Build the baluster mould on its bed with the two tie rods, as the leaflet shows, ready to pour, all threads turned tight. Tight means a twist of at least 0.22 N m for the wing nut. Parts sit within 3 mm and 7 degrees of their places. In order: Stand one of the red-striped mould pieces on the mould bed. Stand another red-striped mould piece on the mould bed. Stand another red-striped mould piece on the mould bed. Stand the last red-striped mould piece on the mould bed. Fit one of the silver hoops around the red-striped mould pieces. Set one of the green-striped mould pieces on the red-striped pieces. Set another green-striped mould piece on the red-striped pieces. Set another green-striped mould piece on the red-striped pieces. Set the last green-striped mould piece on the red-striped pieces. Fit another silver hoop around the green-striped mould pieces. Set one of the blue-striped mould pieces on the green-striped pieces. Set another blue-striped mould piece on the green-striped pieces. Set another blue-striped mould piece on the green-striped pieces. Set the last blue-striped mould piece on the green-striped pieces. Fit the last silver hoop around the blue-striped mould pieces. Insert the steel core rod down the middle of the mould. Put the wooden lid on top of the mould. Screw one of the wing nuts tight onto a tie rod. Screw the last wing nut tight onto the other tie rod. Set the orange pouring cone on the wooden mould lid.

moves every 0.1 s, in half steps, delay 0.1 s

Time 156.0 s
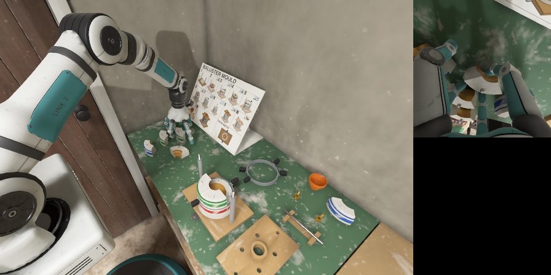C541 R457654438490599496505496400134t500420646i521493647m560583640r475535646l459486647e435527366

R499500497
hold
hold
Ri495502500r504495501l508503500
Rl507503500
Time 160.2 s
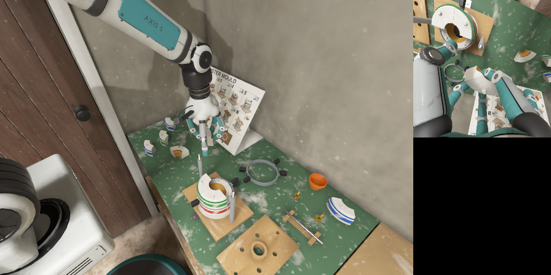C541 R494605372505600501495499600126t500420646i512495649m560583640r483525646l471491646e430484313

R532500440497420501500
R531506442497424501500
R526528453500438500500
R518554466500454500500
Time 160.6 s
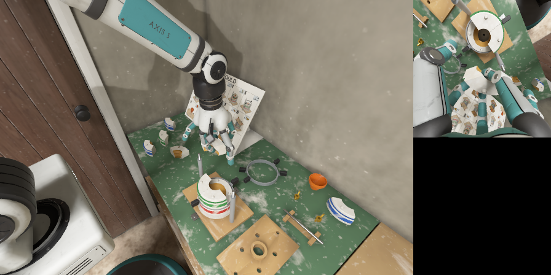C541 R500605359503600503441500581126t500420646i512495649m560583640r483525646l471491646e431483309

R509574479498474499500
R503576492
R499556497
R499530497
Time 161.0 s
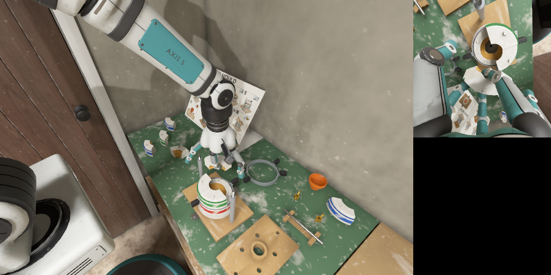C541 R503620355503600503425500566126t500420646i512495649m560583640r483525646l471491646e440487313

R498510496
hold
hold
hold
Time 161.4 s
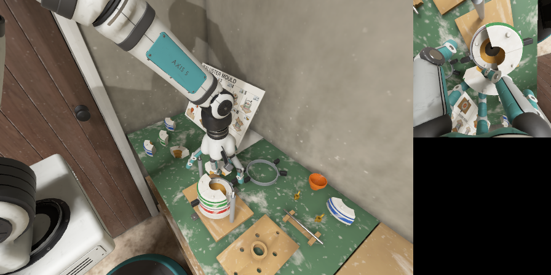C541 R503624355503600503425500566126t500420646i512495649m560583640r483525646l471491646e442488314

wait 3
R498502496501502503500
R498506496502504504500
R498516496
R499524497
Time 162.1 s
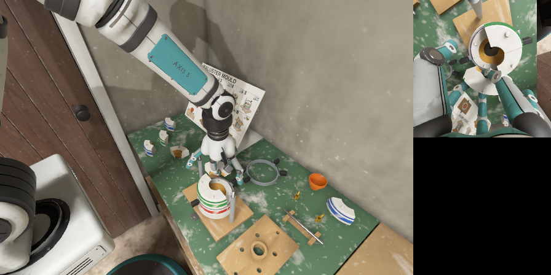C541 R503625355502600504426499567126t500420646i512495649m560583640r483525646l471491646e443488314

R499532497499500502500
R499532497
R499530497
R498524496
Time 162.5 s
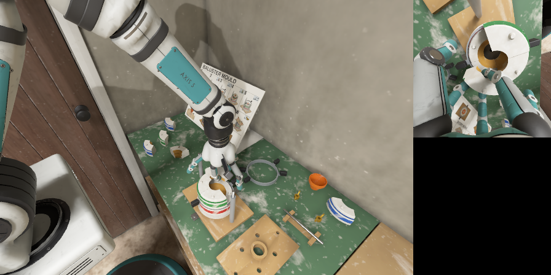C541 R503632354501600503426498567126t500420646i512495649m560583640r483525646l471491646e447491317

R498518496
R499512494
R501508496
R498506496
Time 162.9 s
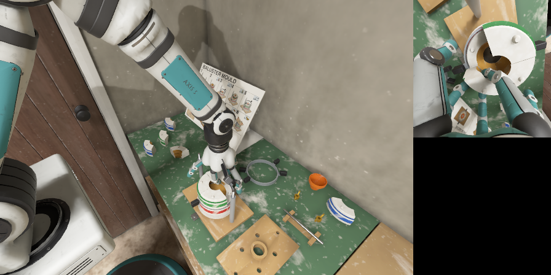C541 R503636354501600503426498567126t500420646i512495649m560583640r483525646l471491646e449493318

hold
R499500497
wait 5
R498500499
hold
Rr498500500l500499500
Rr497500500l500498501
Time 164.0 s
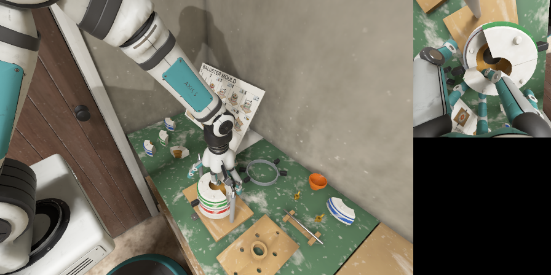C541 R503637354501600503426498567126t500420646i512495649m560583640r483525646l471491646e450493318

Rr497500501
Rt500512500i505498501m496495503r495506500l493497500
Rt500513501i505498501m495493505r498505499l495497499
Rt500512500i505498501m495493504r499506499l495498499
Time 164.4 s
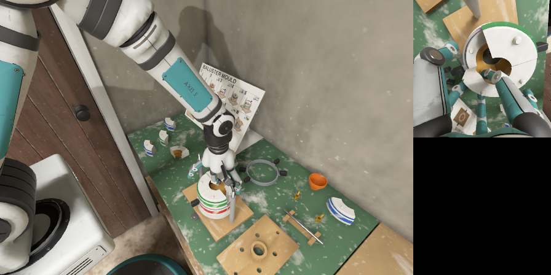C541 R502637354501600503426498567123t500427647i511495649m558581642r478528647l466489647e450493318

Rt500505500i505498500m496495503r497506500l493498499
Ri506499500m498497501l495499500
Ri506499500m498497501
Ri506499500m498497501r499501500
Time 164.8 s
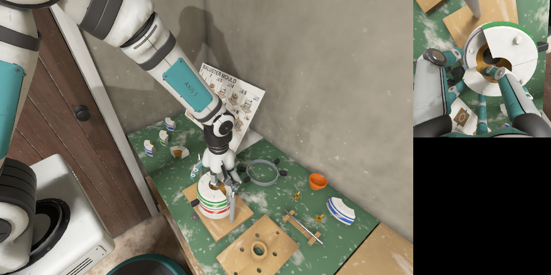C541 R503637354501600503426498567117t500434647i518493649m554575645r475534647l460487646e450493319

Ri505499500m498497501
Ri503500499m498497501
Ri501500498m498497500
Ri499501498
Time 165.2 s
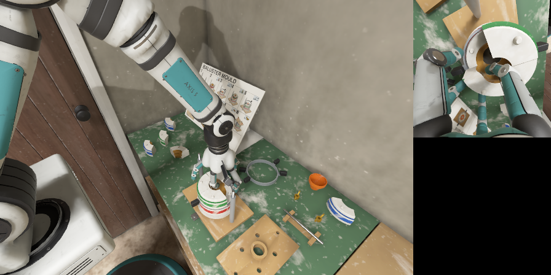C541 R503637354501600503426498567114t500434647i522493648m551571646r475534647l459487647e450493318

Rm498497500
Rm498496500
Rm497496501
R496490495m497496500
R497480491m497496500
R494464484
R490452482
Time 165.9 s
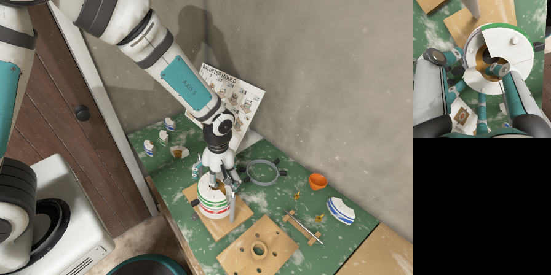C541 R502635353501600503426498567109t500434647i522493647m546564647r475534647l459487647e449492317

R490452486500504500500
R491454496500510500500
R483434515500528500500
R472412535500548500500
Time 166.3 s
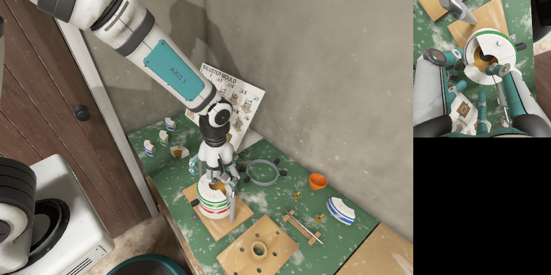C541 R500626351501600504429498570107t500434647i522493647m545562647r475534647l459487647e442487313

R464416548501564498500
R458438556501574498500
R459468559500580500500
R459488559502582501500
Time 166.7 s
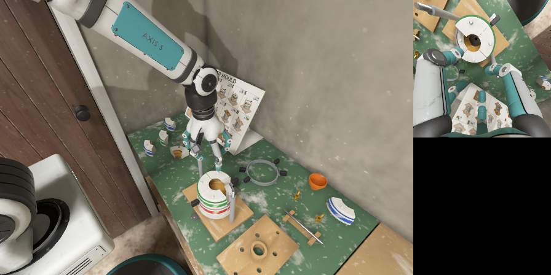C541 R493610360504600503465499594107t500434647i522493647m545562647r475534647l459487647e429482309

R459498559503580499500
R456498560501580498500
R456498560501580498500
R457498558501582498500
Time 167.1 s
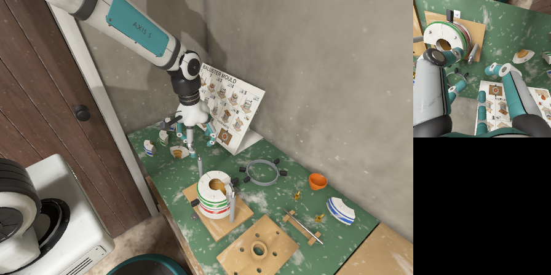C541 R484608374506600500523499597108t500434647i522493647m545562647r475534647l459487647e427483314

R458500556500582500500
R457500558502580501500
R457498558501580498500
R459496559501582498500
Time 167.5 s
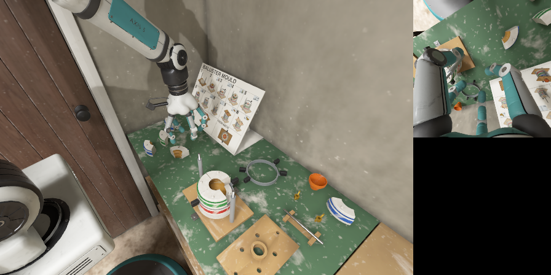C541 R475608387506600496574498567108t500434647i522493647m545562647r475534647l459487647e427485321

R458498556500582500500
R458500556500580500500
R459498559500580500500
R459498559500580500500
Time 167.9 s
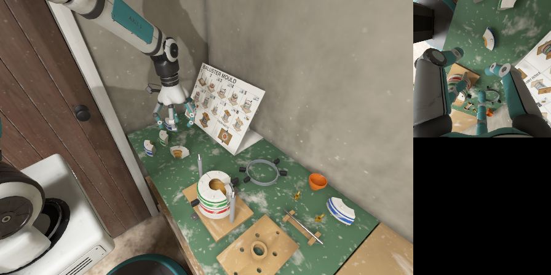C541 R466608400504600492599497514108t500434647i522493647m545562647r475534647l459487647e426488329

R458504556500580500500
R458516556500580500500
R460542557500580500500
R457570558500582500500
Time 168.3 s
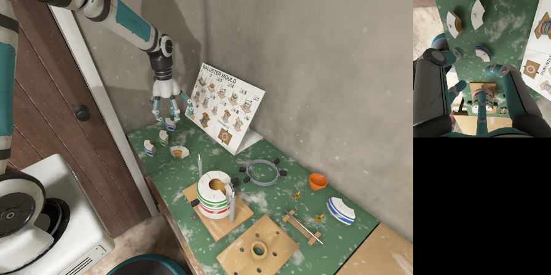C541 R457610413499600491590497456108t500434647i522493647m545562647r475534647l459487647e426493338

R458594556500582500500
R460602557502580501500
R461600551502574501500
R466588545502564501500
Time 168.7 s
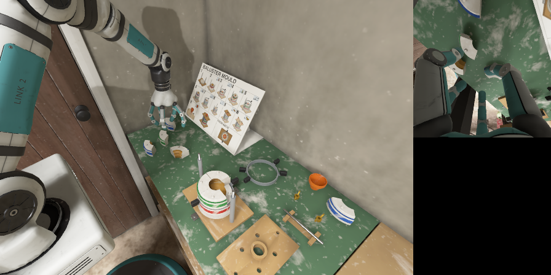C541 R448628426494599492550496413108t500434647i522493647m545562647r475534647l459487647e427505353

R476560530502544501500
R488530514503524499500
R498508503503510499500
hold
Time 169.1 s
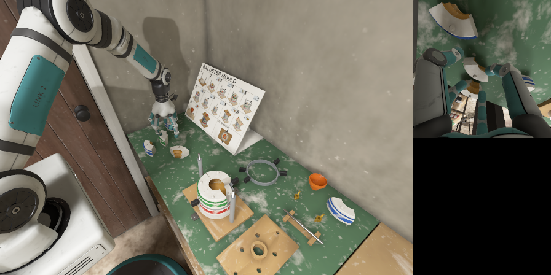C541 R442642433491599495517496402108t500434647i522493647m545562647r475534647l459487647e427514361

R501498498
hold
R499498497
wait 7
R498502496
R494510494
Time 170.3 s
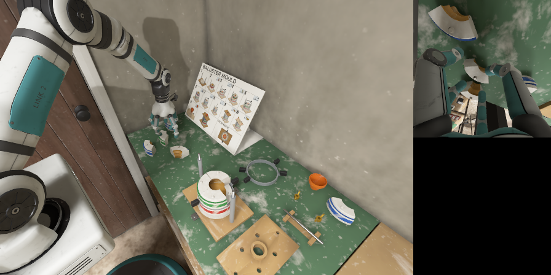C541 R442643433491599495516497401108t500434647i522493647m545562647r475534647l459487647e427515361

R488524492
R485536490
R483542489
R483542489
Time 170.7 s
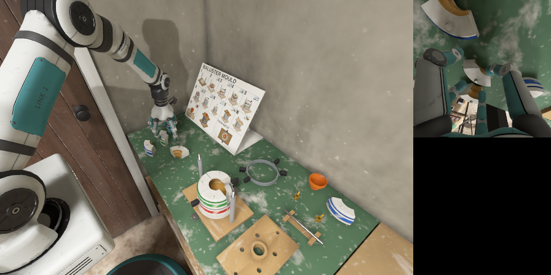C541 R440648433491599495516497401108t500434647i522493647m545562647r475534647l459487647e426516362

R488530492
R494516494
hold
hold
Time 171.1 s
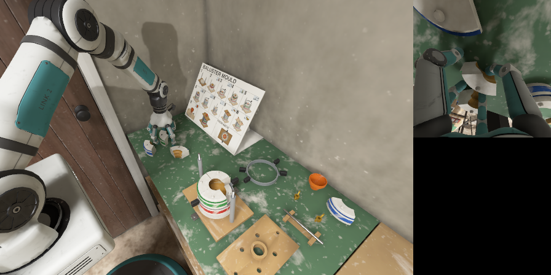C541 R438655431491599495516497401108t500434647i522493647m545562647r475534647l459487647e426519365

hold
Ri495502500r504495501l506502501
hold
Ri495502500r504494500l507502500
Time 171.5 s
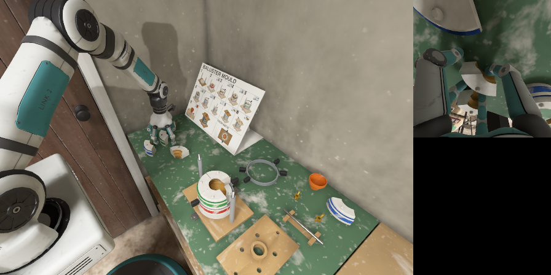C541 R438655431491599495516497401106t500434647i520494647m545562647r476532647l462488647e426520365

Ri494501500r505493499l508502499
Ri494501500l506502499
Ri495501500
Ri495502499
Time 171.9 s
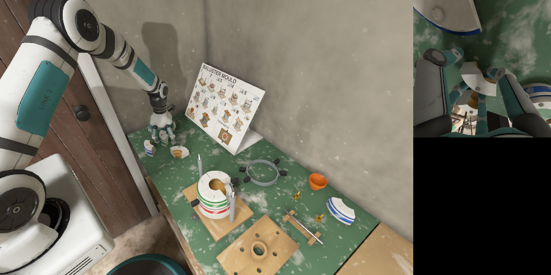C541 R438655431491599495516497401100t500434647i514495648m545562647r481526647l469490647e426520365

Ri495502499l503501500
Ri495502499r502498500l504501500
Ri495502499r503497499l505501499
Ri494502499r504496499l506501498
Ri493503498r504495498l507501498
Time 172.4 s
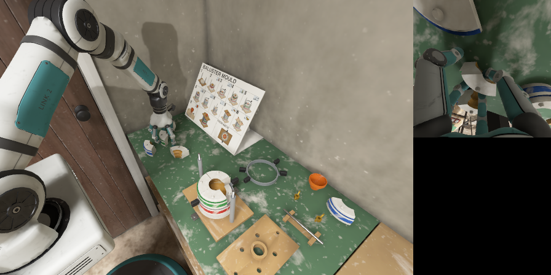C541 R438655431491599495516497401100t500434647i512496649m545562647r481525647l470491647e426519365

Rr505495498l507501497
R499492497
R503480495500498500500
R513450480500486500500
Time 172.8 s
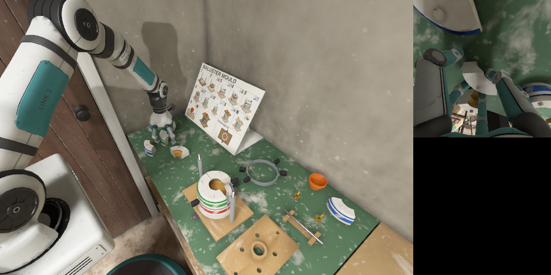C541 R438654431491599495517497401099t500434647i513496651m545562647r483525647l472490646e426519364

R530424462500472500500
R546406441501454498500
R556404426500442500500
R562404421500436500500
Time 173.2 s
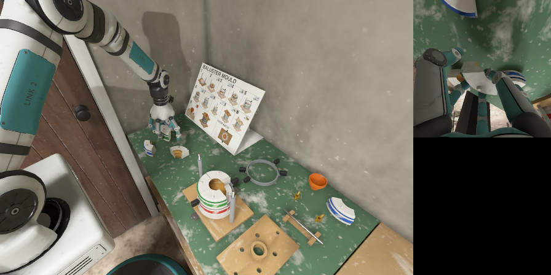C541 R445638422493600494541497409099t500434647i514496651m545562647r483525647l472490646e427509356

R564406420500434500500
R564406420501434498500
R566408419501434498500
R568412415500432500500
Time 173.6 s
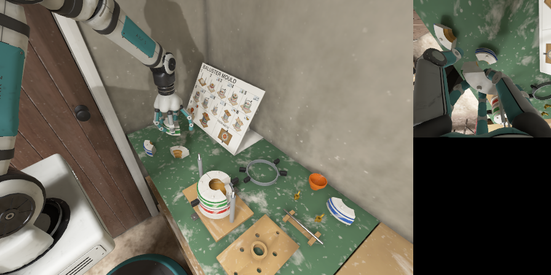C541 R459619405497600493579498438099t500434647i514496651m545562647r483525647l472490646e428494339

R570422412500430500500
R573444407501426498500
R575468404501422498500
R577486405500422500500
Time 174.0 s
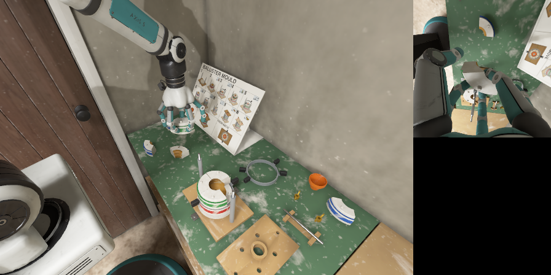C541 R474605387501600494599498487099t500434647i514496651m545562647r483525647l472490646e427485322

R575496408500424500500
R573504407500424500500
R573510407500424500500
R573530407500426500500
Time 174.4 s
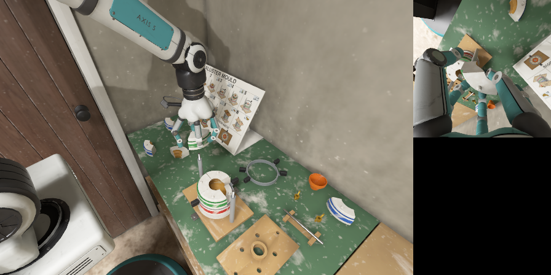C541 R490605367504600496591498542099t500434647i514496651m545562647r483525647l472490646e428483313

R574554410500426500500
R568572415500430500500
R561578423500438500500
R545560443500456500500
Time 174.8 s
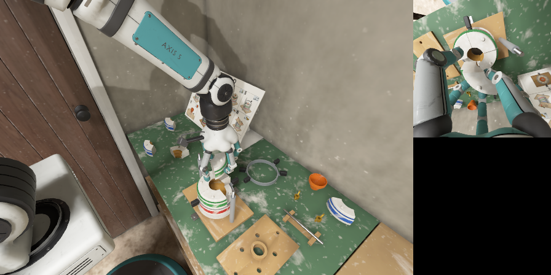C541 R505617349504600499558498582099t500434647i514496651m545562647r483525647l472490646e436485310

R525536466500474500500
R509514487499488497500
R501504496
hold
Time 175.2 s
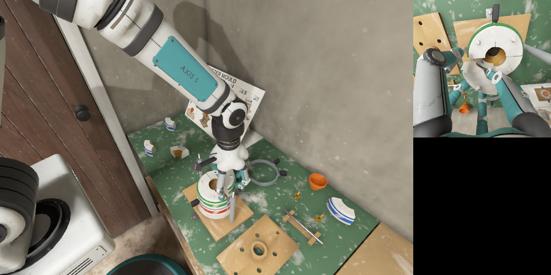C541 R510624343504600500542498591099t500434647i514496651m545562647r483525647l472490646e444488310

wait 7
R498498499
hold
hold
Rt500493500m501502501r499500500l498500501
Rt500494501m500499502r498500499l497501501
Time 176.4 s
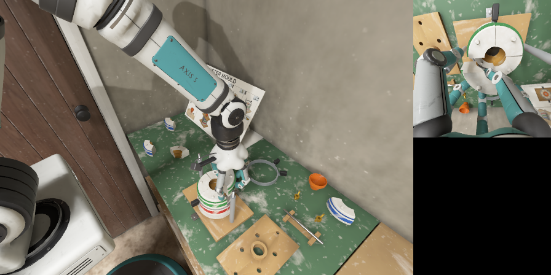C541 R510624343505600500543498590099t500434647i514496651m545562647r483525647l472490646e444488311

Rt500488499m500500502r498500499l497501501
Rt500489498m501501501r500499498
Rt500489498m502503500r502498498l502500499
Rt500492499m503504500r505497498l506500498
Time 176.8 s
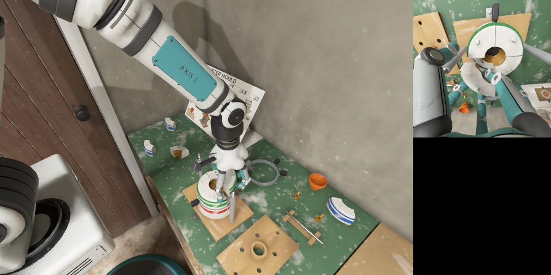C541 R510624343505600500543498590110t500422646i511497650m546563648r479526647l468491648e444488311

Rt500494500m503504500r507496499l508499497
Rt500494499m503504499r507497500l510499496
hold
hold
